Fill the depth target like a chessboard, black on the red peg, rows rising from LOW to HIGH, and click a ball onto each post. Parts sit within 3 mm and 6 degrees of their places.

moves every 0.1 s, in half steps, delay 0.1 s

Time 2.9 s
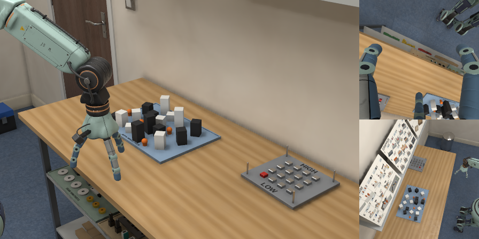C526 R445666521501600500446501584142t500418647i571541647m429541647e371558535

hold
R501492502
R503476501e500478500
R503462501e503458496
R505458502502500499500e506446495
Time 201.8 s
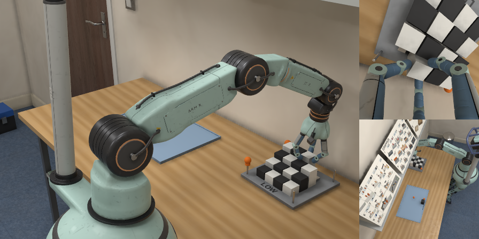C526 R602704588492599511442487580039t500475645i525513646m474514646e539611538

hold
R500502500
Ri502501500
hold
R500490500t500496501i506504501m498502500
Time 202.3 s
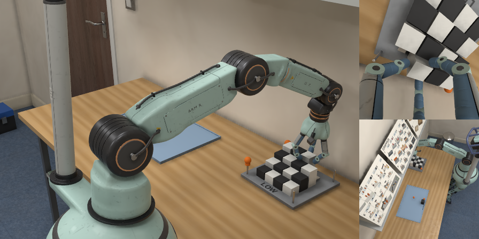C526 R602705588492599511442487580044t500472645i526514646m472515646e539611538

R500470500t500495501i506504501
R489446505t500495501i503503501m498502500
R473428513500498500500i500501500
R449428523t500498500
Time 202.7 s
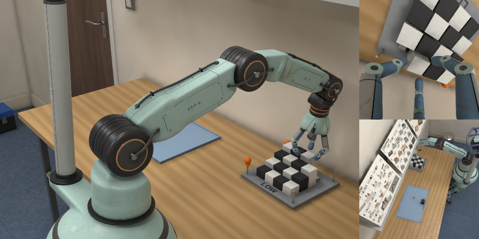C526 R601697589492599511442487580053t500467646i531518647m470517646e536603538

R424444535497498499500t500499500
R408464543
R404480545497500499500
R402490546497500499500
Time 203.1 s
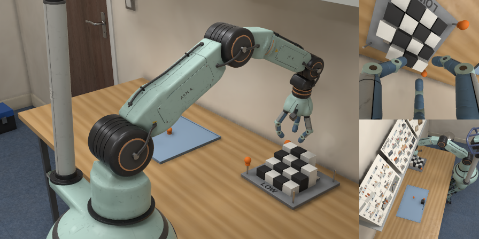C526 R584686597493599510441488580054t500465646i531518646m470517646e524588541

R402498546497498499500
R401504549497498499500
R401506549
R401504547497498499500
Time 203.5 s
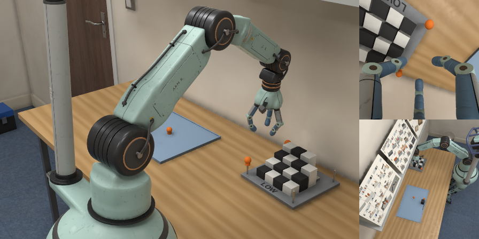C526 R562686607495600508440491579054t500465646i530518646m470517646e513581546

R401504547
R402504546497500499500
R402504546
R402504546499498498500
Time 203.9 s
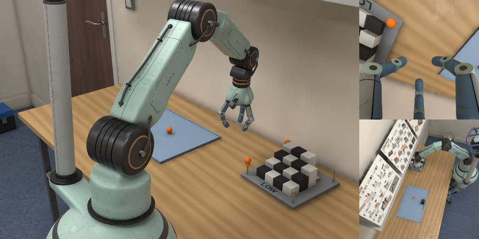C526 R540687617496600506439493579054t500465646i530518646m470517646e502578552

R401504547497498499500
R401506547
R401506549497498499500
R403506548
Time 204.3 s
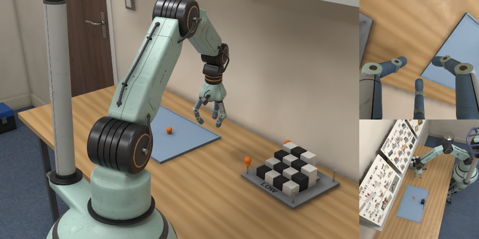C526 R518688628497600504439495579054t500465646i530518646m470517646e492578558

R402506546
R401504547499500498500
R401504547497498499500
R401506549497498499500
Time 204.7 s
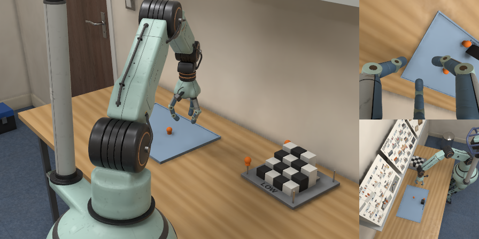C526 R496689638499600503438497578054t500465646i530518646m470517646e481582564

R401506549
R402508546
R402510546499498498500
R405514547
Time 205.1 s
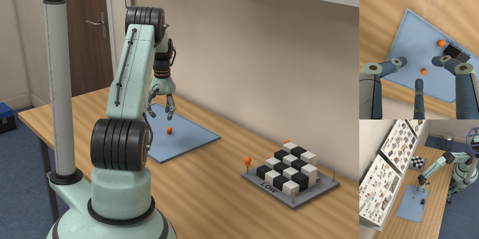C526 R474690649499600501437499578054t500465646i530518646m470517646e470590571

R410516544
R427514534498500501500
R451512522
R475508512
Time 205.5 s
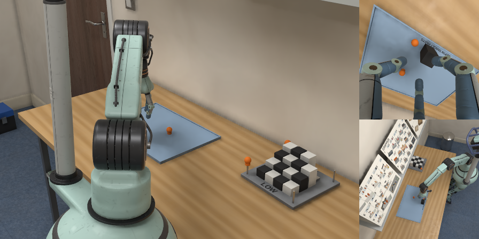C526 R456693657500600499437501578054t500465646i530518646m470517646e461600577

hold
R499500503
R500500500
hold
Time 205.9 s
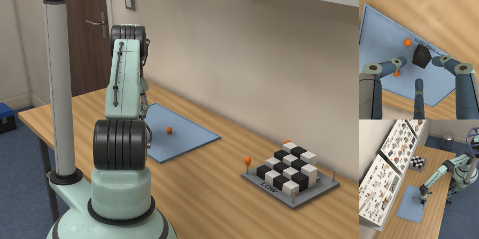C526 R454694658500600500437500578054t500465646i530518646m470517646e461601577

R496504502
R494514505502500499500
R494530505
R497546504
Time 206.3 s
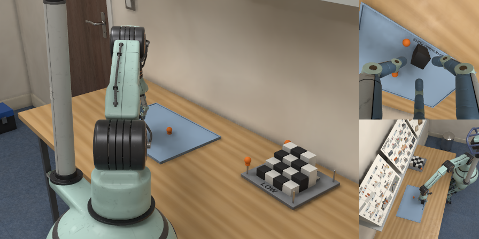C526 R453697659500600500437500578054t500465646i530518646m470517646e460603578

R499546503
R500534500
R500520500
hold
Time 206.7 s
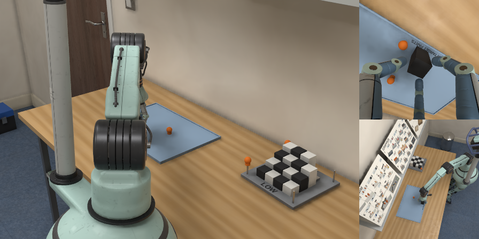C526 R453705659500600500437500578054t500465646i530518646m470517646e460608579

hold
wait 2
Rt500504500i495497500m504497500
Ri491495500m508495500
Rt500504500i496497500m504498500
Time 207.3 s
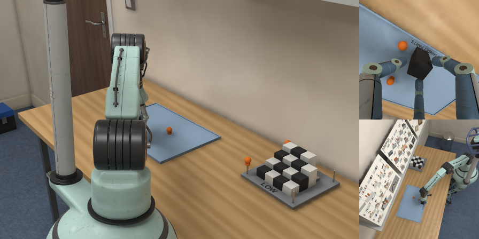C526 R453705659500600500437500578049t500468646i528517647m472516646e460608579

Rt500504500i496497500m504498500
Rt500504500i501500500m499501500
Rt500502500i499500500m501500500
Rt500503499i493497498m506497498
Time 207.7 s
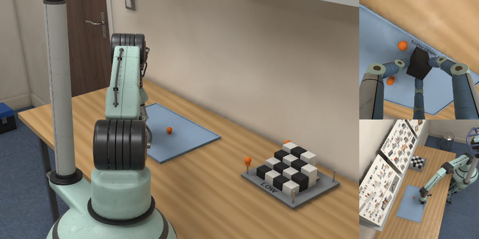C526 R453705659500600500437500578041t500473646i526514647m474514647e460608579

Rt500508497i485492494m514492495
Rt500514494i478488489m521488490
Rt500514494i478489489m522489489
R500496500
R500480500i479490490
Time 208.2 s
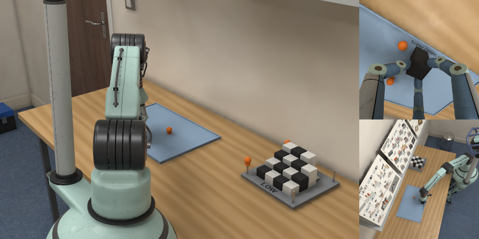C526 R453705659500600500437500578036t500475645i523512646m476512646e460607579

R504458498m522491490
R519434488
R539420479
R560430468
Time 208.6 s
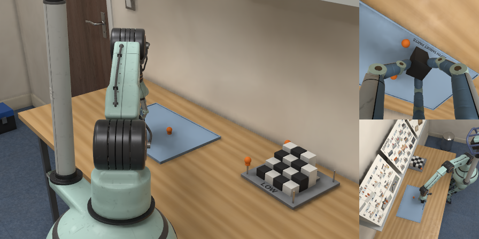C526 R456694658500600501437500577036t500475645i523512646m476512646e462597575

R580448458500502500500
R590466456
R594476451
R596486450
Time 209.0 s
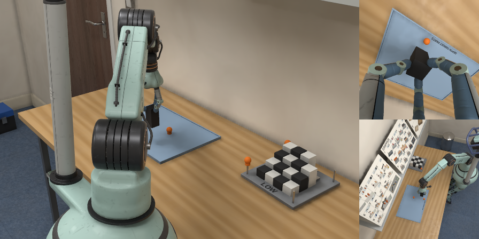C526 R474684649500600501437499578036t500475645i523512646m476512646e472584568

R598492449498502501500
R596496450
R597494452
R594496451499502498500
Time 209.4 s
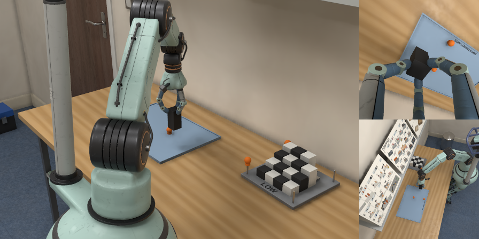C526 R495682638499600501438499579036t500475645i523512646m476512646e483578561

R594496451
R598496449
R596496450
R598496449500502500500
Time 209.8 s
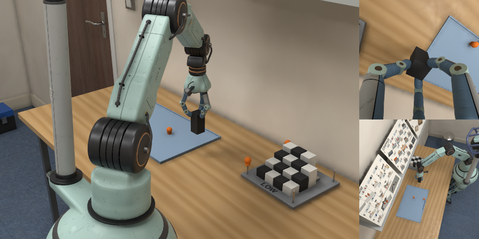C526 R517682627500600501439499579036t500475645i523512646m476512646e492575555

R594496451
R594496451
R597496452
R599496451499502498500
